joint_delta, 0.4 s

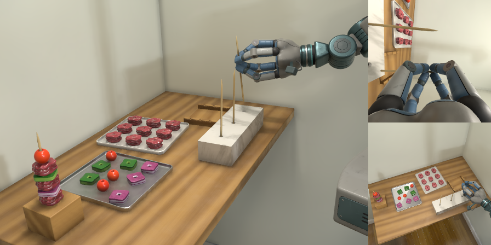R joints 131 -115 42 101 -57 -27 -3, 555 -32 204, 84 54 -12, 42 -48 77, 10, tips 0 -14 158, 14 0 157, 0 15 157, -14 0 158. Torso joints 511. Base. Camera -132 828 507, 68 -62 -40, -69 -72 -5

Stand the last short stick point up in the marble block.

R489534566527375429419490t500503499i497500499m500497499r505500498 T501 B500500500
